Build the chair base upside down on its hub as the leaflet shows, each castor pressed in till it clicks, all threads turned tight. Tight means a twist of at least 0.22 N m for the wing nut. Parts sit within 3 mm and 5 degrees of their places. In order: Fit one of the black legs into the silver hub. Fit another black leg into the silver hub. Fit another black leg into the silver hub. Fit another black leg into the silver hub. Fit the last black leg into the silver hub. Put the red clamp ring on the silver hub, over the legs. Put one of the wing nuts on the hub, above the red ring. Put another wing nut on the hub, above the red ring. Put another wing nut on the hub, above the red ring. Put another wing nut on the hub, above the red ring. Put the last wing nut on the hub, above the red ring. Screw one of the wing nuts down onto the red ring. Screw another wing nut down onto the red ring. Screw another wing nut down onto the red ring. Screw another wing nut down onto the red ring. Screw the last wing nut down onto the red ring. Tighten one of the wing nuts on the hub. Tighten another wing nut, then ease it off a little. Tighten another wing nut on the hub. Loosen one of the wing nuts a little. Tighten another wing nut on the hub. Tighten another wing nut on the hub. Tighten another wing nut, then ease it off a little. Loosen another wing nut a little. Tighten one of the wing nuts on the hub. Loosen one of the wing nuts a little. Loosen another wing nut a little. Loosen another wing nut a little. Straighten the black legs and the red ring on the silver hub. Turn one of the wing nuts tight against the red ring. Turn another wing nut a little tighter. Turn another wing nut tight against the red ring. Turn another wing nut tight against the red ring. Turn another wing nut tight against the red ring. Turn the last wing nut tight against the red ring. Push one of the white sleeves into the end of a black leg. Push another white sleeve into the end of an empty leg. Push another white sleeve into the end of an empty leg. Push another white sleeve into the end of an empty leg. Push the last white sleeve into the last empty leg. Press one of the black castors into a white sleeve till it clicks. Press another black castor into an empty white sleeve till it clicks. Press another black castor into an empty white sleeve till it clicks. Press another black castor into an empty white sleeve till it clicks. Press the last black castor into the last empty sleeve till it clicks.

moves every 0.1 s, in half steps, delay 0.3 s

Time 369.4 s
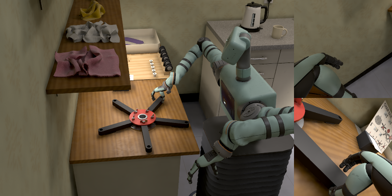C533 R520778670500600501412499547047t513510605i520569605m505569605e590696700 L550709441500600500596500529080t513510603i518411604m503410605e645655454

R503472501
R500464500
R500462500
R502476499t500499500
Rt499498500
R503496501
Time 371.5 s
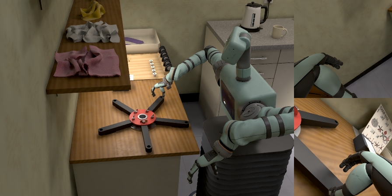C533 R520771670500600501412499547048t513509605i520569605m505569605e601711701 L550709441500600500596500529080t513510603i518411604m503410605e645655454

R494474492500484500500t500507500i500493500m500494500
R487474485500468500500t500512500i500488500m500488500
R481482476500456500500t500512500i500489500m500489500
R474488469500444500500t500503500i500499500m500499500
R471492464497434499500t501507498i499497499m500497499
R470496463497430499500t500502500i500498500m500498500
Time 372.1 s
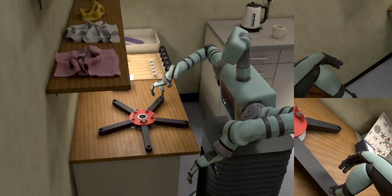C533 R518767668500600501406500535036t513515605i520563605m505563605e601707701 L550709441500600500596500529080t513510603i518411604m503410605e645655454

R468496461498428501500t500503500e459474497
R468496464498428501500t500506499i500496500m500497500e457498493 Le500504500
R466496465498430501500t499500500i500501500m500499500e458528492
R468496464498430501500t500498500i500501500e455558487
R470496463500428500500i500501500e448574480
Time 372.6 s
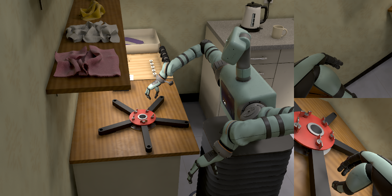C533 R510766658500600501404500473022t513523604i520557605m505557605e593700700 L550709441500600500596500529080t513510603i518411604m503410605e645655454

R468496461500426500500e436570471
R467498459498428501500
R467496459498428501500
R468496461500428500500
R468496461500430500500
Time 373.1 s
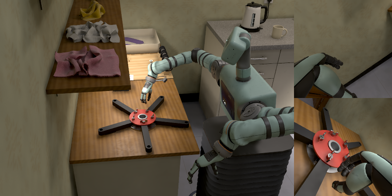C533 R500766648500600501443500418021t513522604i520557605m505556605e579715696 L550709441500600500596500529080t513510603i518411604m503410605e645655453

R471496462502430499500
R473496465503436501500
R475498471501444502500
R483498478501456502500
R489498484503470501500
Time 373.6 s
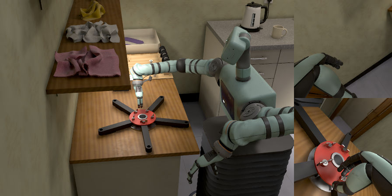C533 R491766637500600499509499400022t513522604i520557605m505556605e555723680 L550709441500600500596500529080t513510603i518411604m503410605e646655454

R494498492503484501500
hold
hold
R504498502500502500500
hold
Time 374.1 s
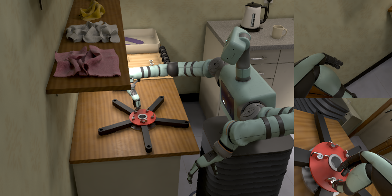C533 R486766631500600500544500410022t513522604i520557605m505556605e543722668 L550709440500600500596500529080t513510603i518411604m503410605e646655454

R501502502500502500500
R501508502500506500500
R504514502500508500500
R504516502500508500500
R504512502
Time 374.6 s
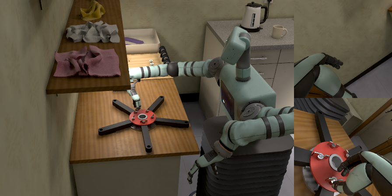C533 R486767631500600500543500410022t513522604i520557605m505556605e543723668 L550709441500600500596500529080t513510603i518411604m503410605e646655454

R503508501
R503506501500514500500
R503500501500538500500
R503496498499558503500
R503498498499572503500
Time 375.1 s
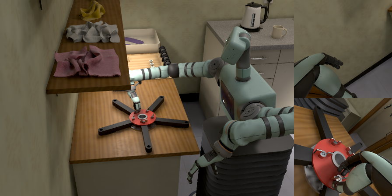C533 R486771632500600500539500408022t513522604i520557605m505556605e545725669 L550709441500600500596500529080t513510603i518411604m503410605e646655454

R503498501500580500500
R502496499498582501500
R499498498498584501500t502503500i500499500m499498499
R499498498498584501500t503508499i500497500m499495499
R500498500498582501500t503513497i499495499m499493498e527490522
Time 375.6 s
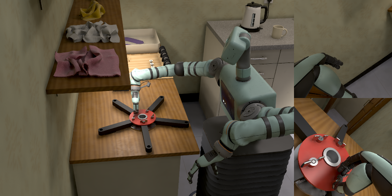C533 R487771631500600501483501401023t511522604i520557605m506558605e556727679 L551709441500600500596500529080t513510603i518411604m503410605e646655454

R498498501498582501500
R497498499498584501500t505510498i500498499
R496498501500584500500t506507499i500501500m498494498
R497498502500580500500t507505500m497495499e489528481
R496498505501574502500t508504500i500502501
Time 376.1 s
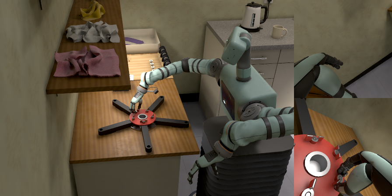C533 R487771630500600500418501443020t507523604i519552604m507559606e565724686 L551709440500600500596500529080t513510603i518411604m503410605e645655453

R496498505501566502500t509503500i501502501m497496499
R497498507500554500500
R498498508502538499500t512503501
Ri500501500
hold
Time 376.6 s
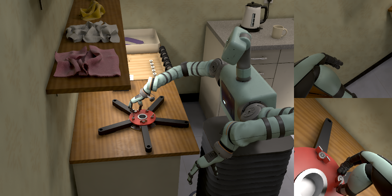C533 R486771629499600499400500509022t501521603i519554605m509559606e562730682 L550709440500600500596500529080t513510603i518411604m503410605e645655453

Rm496497499
Rt513503501
R501498509502512499500
R500498510502526499500
R500498510502534499500
R501498509502534499500
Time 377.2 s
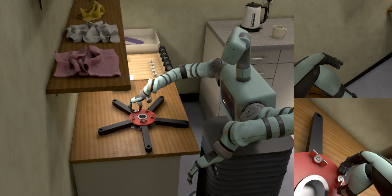C533 R485771629499600499403500524024t499521603i520555605m509559606e560732679 L550709440500600500596500529080t513510603i518411604m503410605e646655454

R502498511502526499500
Rt515503502
R502498511503508498500
hold
hold
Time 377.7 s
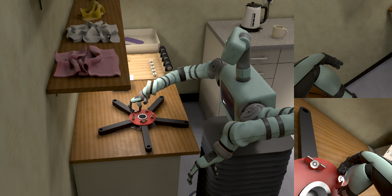C533 R485771629499600499410500544024t497520602i520555605m510559606e557734676 L550709440500600500596500529080t513510603i518411604m503410605e646655454

R502498511502518499500
R502498511502532499500
R501498509501534497500
R501498509501530497500
R505498507502518499500t501500500i500501500
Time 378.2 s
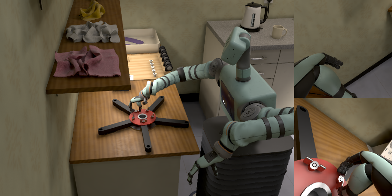C533 R485771629499600500413499549026t497518603i520555605m510559606e556735675 L550709440500600500596500529080t513510603i518411604m503410605e646655454

hold
hold
Rm497497499
R506498508502496499500m497496499
R507500507501468497500
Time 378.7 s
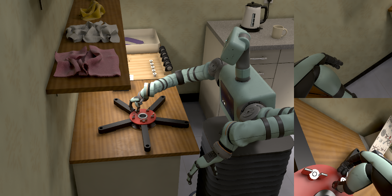C533 R484771630499600500424500565022t512523605i520556605m507558606e553737670 L550709440500600500596500529080t513510603i518411604m503410605e646655454

R508498509501440497500m497496498
R507494507500438500500
R506494505500450500500
R504494502500472500500
hold
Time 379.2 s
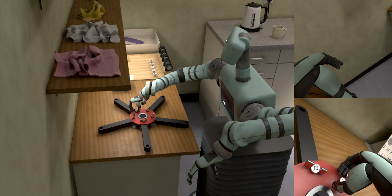C533 R485771630500600500411500545021t512522605i520556605m505556605e557734675 L550709440500600500596500529080t513510603i518411604m503410605e646655454

R502496503
Rm500499500
R501494502
R501484502
R504468502m500500501
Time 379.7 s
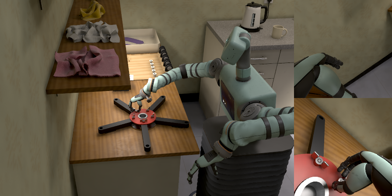C533 R485771630499600500403499523021t513522605i520556605m504555604e560732680 L550709440500600500596500529080t513510603i518411604m503410605e646655453

R504448502500498500500
R502432503500494500500m501501501
R502424511500488500500m501501500
R506428515501480497500
R506448523501472497500
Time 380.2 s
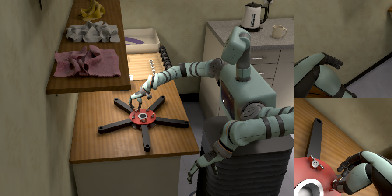C533 R486764630499600500403499522021t512522605i520556605m504555605e559728681 L550709441500600500596500529080t513510603i518411604m503410605e646655454

R508470529500464500500
R509484538498454501500
R512494545499446498500
R513498551499438498500
R513498554500434500500
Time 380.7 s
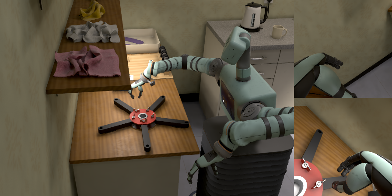C533 R487749635500600500400500500021t512522605i520556605m505556605e562718687 L550709440500600500596500529080t513510603i518411604m503410605e646655453

R512496553501434502500e523506509
R512496553500434500500e507514500
R511498548500438500500
R511498541500446500500
R510498532502458499500
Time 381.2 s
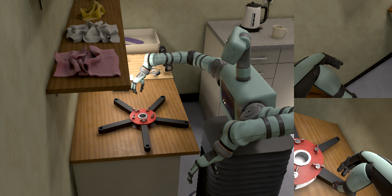C533 R489748649500600500417500444021t512522605i520556605m505556605e573716693 L550709441500600500596500529080t513510603i518411604m503410605e646655453

R507498522503470501500
R505498511503484501500
hold
hold
hold
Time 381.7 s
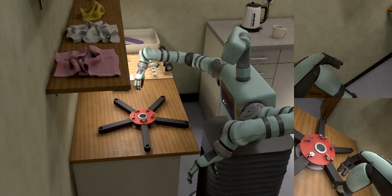C533 R492748659500600500450499413021t512522605i520556605m505556605e571718692 L550709441500600500596500529080t513510603i518411604m503410605e646655453

R502496499 B500497500
B500488500
B500476500
B500464500
R502504513497500499500 B499454500
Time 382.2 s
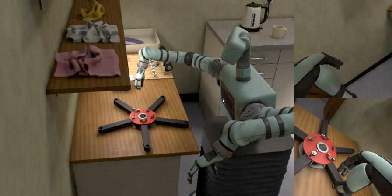C533 R492748660500600501452501412021t512522605i520556605m505556605e571717692 L550709441500600500596500529080t513510603i518411604m503410605e646655454

B499446500
R502498503 B500441500
B500439500
B500439500
B500441500
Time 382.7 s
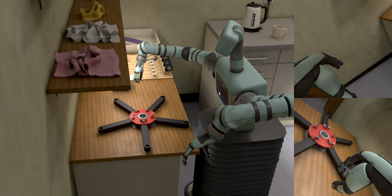C533 R489749685500600500452500412021t512522605i520556605m505556605e569718714 L548709466500600500596500529080t513510603i518411604m503410605e643655475

B499447500
B499456500
B500466500
B500478500
B500491500
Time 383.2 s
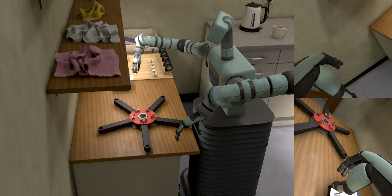C533 R485749717500600500452500412021t512522605i520556605m505556605e565717746 L544708498500600499596500529080t513510603i518411604m503410605e640655508

hold
hold
hold
hold
hold
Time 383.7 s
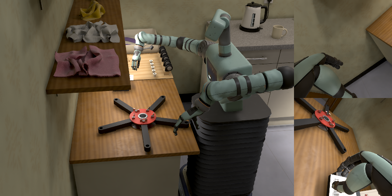C533 R485748724500600500452500412021t512522605i520556605m505556605e564717756 L543709505500600500596500529080t513510603i518411604m503410605e638655518

hold
hold
hold
R502500474500494500500
R502504450500486500500
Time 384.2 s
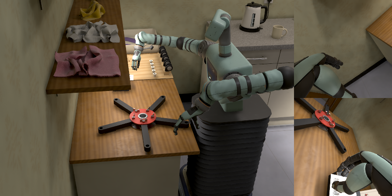C533 R485749724500600500452500412021t512522605i520556605m505556605e564717756 L543709505500600500596500529080t513510603i518411604m503410605e638655518

R503508427500482500500
R503512408500478500500
R504512396500472500500
R504512388498470501500
R504514386498472501500
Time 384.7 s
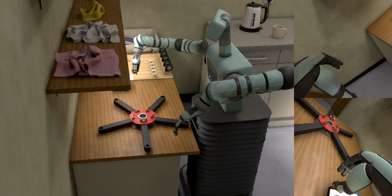C533 R485750714501600500460500408021t512522605i520556605m505556605e560719754 L543709505500600500596500529080t513510603i518411604m503410605e638655518

R504514388498472501500
R504514388498470501500
R504514386498470501500e446528428
R502512387500470500500e448526421
R504514388500472500500
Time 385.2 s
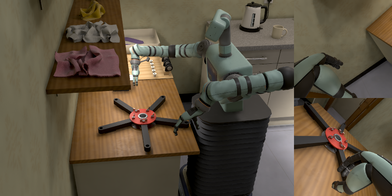C533 R485755680500600500489500401021t512522605i520556605m505556605e547726742 L543709505500600500596500529080t513510603i518411604m503410605e638655518

R505514390498472501500
R504514393498472501500
R504518407498476501500
R502520426498482501500
R502522450498488501500
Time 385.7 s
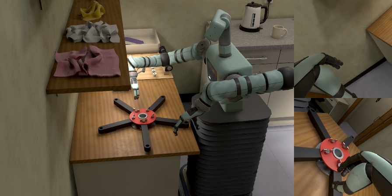C533 R485760648501600501518500402021t512522605i520556605m505556605e532732720 L543709505500600500596500529080t513510603i518411604m503410605e639655518

R504520473498492501500
R502512489
hold
hold
R502496503
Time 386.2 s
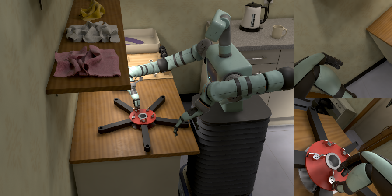C533 R486766633501600500532500405021t512522605i520556605m505556605e527734704 L543709505500600500596500529080t513510603i518411604m503410605e639655518

hold
R501504504501500502500
R499510506501498502500
R501512504
R502514503
R502512503
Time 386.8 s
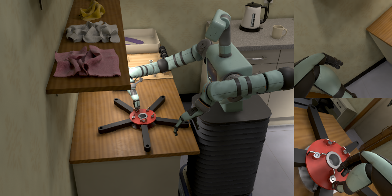C533 R486767633500600500531501405021t512522605i520556605m505556605e528734703 L543709505500600500596500529080t513510603i518411604m503410605e639655518

R501506502500496500500
R501500502500480500500
R501498502500464500500
R500498500500454500500
R502498499500446500500
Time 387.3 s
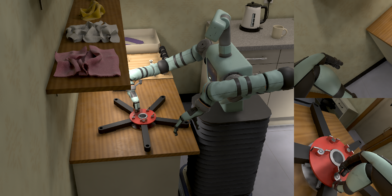C533 R485771633500600501536501407021t512522605i520556605m505556605e528736702 L543709505500600500596500529080t513510603i518411604m503410605e639655518

R502496499501444502500
R502496499501446502500t497502499
R504498499500444500500i501498500
R506498501500444500500t493503499i502497500
R506498505501444502500t489503500
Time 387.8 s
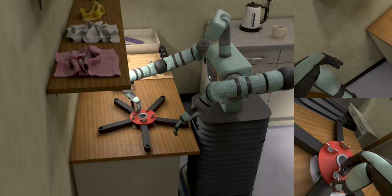C533 R485771632499600500574501433024t519520605i519558605m505556605e524729691 L543709505500600500596500529080t513510603i518411604m503410605e639655518

R508496509501444502500t487504500i504497500
R507496510503452501500t485504499i504496499
R504498509503466501500t485505498i504496499
R503498508501482502500t487505498i503495499
R503496508500496500500t489505498
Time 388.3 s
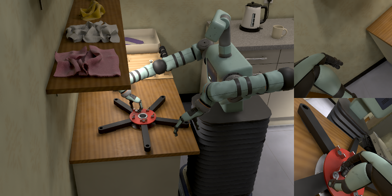C533 R486771631500600500596500473024t521520605i518558606m505556605e522722677 L543709504500600500596500529080t513510603i518411604m503410605e639655518

R503496505500520500500t491505498i501495499
R502496503501540502500t494505498i500495499
R502494503500540500500t496505499i500495499
R502490503500530500500
R501492502500518500500
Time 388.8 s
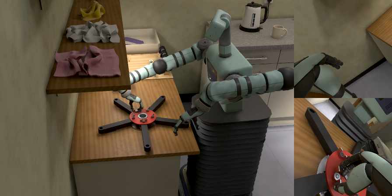C533 R486771632500600500597501477022t508522604i522557605m505556605e522721674 L543709505500600500596500529080t513510603i518411604m503410605e639655518

Rt500503499
Rt501502499
Rt502502500
Rt503501500i499499499
Rt503501500
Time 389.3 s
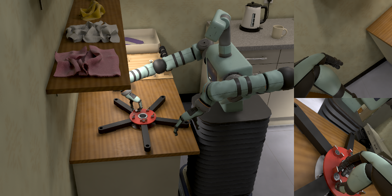C533 R486771633500600501591501459018t507524604i522554605m505556605e522724681 L543709505500600500596500529080t513510603i518411604m503410605e639655518

R503496505t504500500i499500500
Ri499500500
R503496505t502498501
Ri499501501
hold
Ri499501500
R502490503i500501500
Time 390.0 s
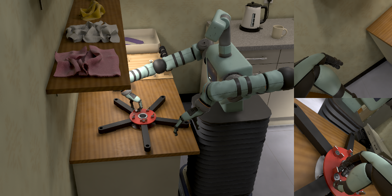C533 R486770633500600501591501459018t512524604i520554605m505556605e522724682 L543709505500600500596500529080t513510603i518411604m503410605e639655518

R502476503
R502468503498502501500t501495500i501505500m500505500
R499470506498508501500t501489500i500510500m500511500
R492474513500518500500t500487500i500513500m500513500
R486480519500530500500i500509500
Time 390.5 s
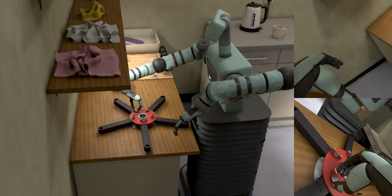C533 R486767633500600501591501459021t512523605i520556606m505556605e521723683 L543709505500600500596500529080t513510603i518411604m503410605e639655518

R482488527500544500500
R477492533499556498500
R472494536497564499500
R470496538498568501500
R470498538498568501500
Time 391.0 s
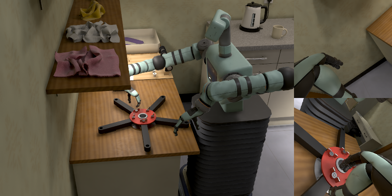C533 R482763637499600501579501439047t512510605i520569605m505569605e521722691 L543709505500600500596500529080t513510603i518411604m503410605e639655518

R471498539498566501500
R469496540498566501500e523520547
R468496539498568501500
R470498538500568500500
R470498538500566500500
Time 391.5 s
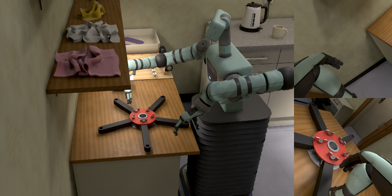C533 R473762648500600500520500402048t512509605i520569605m505570605e525727708 L543709505500600500596500529080t513510603i518411604m503410605e639655518

R470498538498566501500
R472500536498566501500
R474508533498560501500
R479522529501552502500
R485532520501538502500
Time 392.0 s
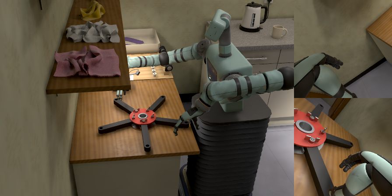C533 R464762658500600500456500410048t512509605i520569605m505570605e531730719 L543709505500600500596500529080t513510603i518411604m503410605e639655518

R491538511500522500500
R497530507500510500500
hold
hold
hold
